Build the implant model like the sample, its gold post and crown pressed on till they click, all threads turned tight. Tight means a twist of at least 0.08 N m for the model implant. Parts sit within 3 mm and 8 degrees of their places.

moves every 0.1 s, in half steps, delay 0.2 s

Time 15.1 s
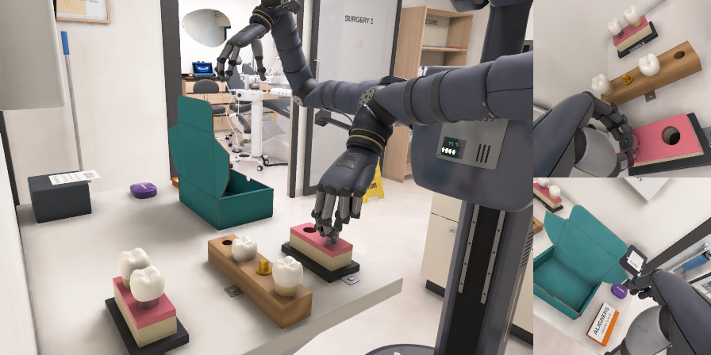C518 R487513504500600500421500439096t515488623i521606624m504606625r487607622l472604602e534526560 L530569396500600500571500570016t515469624i524437625m506439624r490460564l479461557e592505345

L500500500502604500500t502479493i498510497m499508497l500500498e570516442
L500500500500598502500r500500497l500500498e559508458
L500500500500588502500l500500498e544504472
L500500500502580500500r500499497l500499498
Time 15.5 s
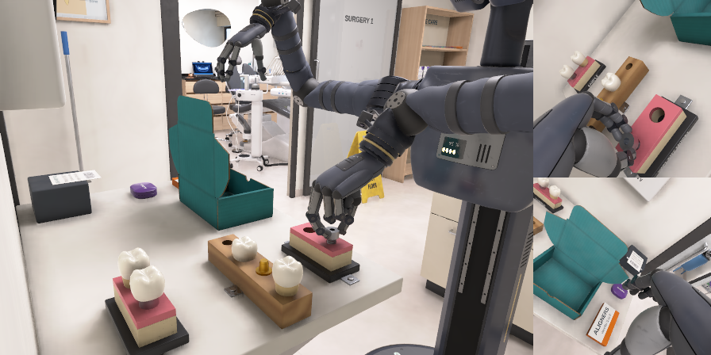C518 R487513504500600500421500439096t515488623i521606624m504606625r487607622l472604602e535526560 L530570396500600500600500504016t515469624i523437625m506440624r490460561l479460555e606507334

L500500500502576498500
L500500500502576500500e503528492
L500500502500578502500t502481493i499512496r499499498l500499498
L500500502500580502500
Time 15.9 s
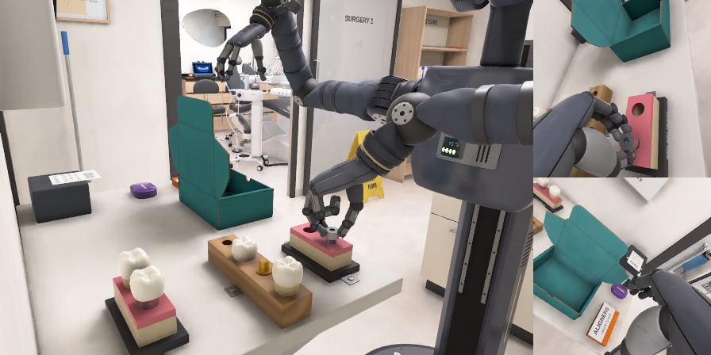C518 R487513504500600500421500439096t515488623i521606624m504606625r487607622l472604602e534526560 L530570396500600500585500448015t515468624i523437625m506439624r491459558l479459553e610511331

L502500502500582500500e465550514
L502500500500590500500r500498499
L502500502500600500500
Re498500500 L502500502500604500500e429524554
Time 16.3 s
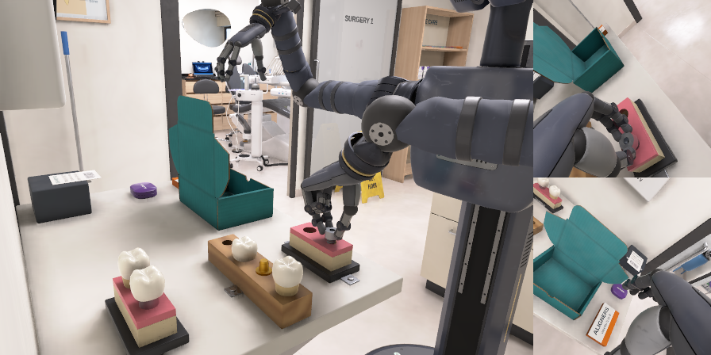C518 R487513504500600500421500439096t515488623i521606624m504606625r487607622l472604602e535526560 L530570396500600500541500409015t515468624i524437625m506439625r490458556l478459551e603522333

L504500501500606502500
L504500501498592502500
L504500501498570500500i498510497e452496550
L504500501498546500500t501491498i499505499m500504499
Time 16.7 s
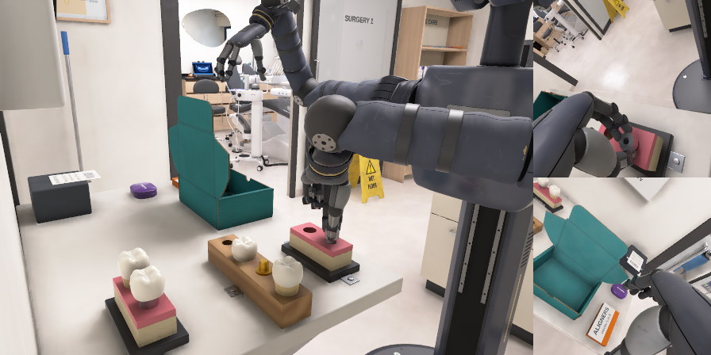C518 R487513504500600500421500439096t515488623i521606624m504606625r487607622l472604602e535526560 L530570397499600501467501406015t514469624i524437625m506440624r490457556l478459551e589526345

L502500498498522500500t500499500i500499500m500499500
Lt500501500i500498500m500498500
L502500498498498502500t500502500i500496500m500496500
L502500498498484502500t500503500i500496500m500496500
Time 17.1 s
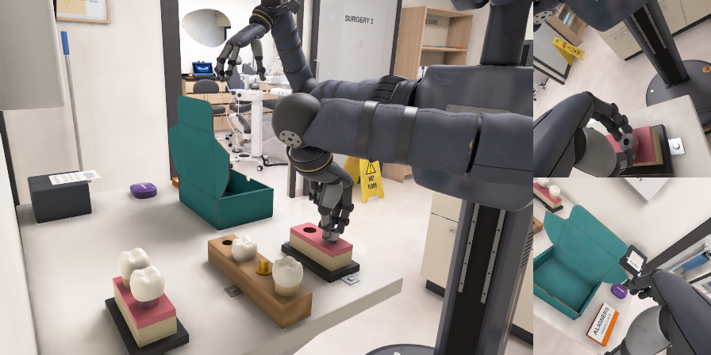C518 R487513504500600500421500439096t515488623i521606624m504606625r487607622l472604602e535526560 L530570397500600501442501419017t514471624i524438625m506440625r490457556l478459551e584526350

L500500498498464500500m500496500
L500500498500438500500e541498455
L500500498500412500500t501501500i500499500m500497500r500501502l500501501
L500498498500398500500t501501500i500499500m500497500r500504503l500502505e575486435
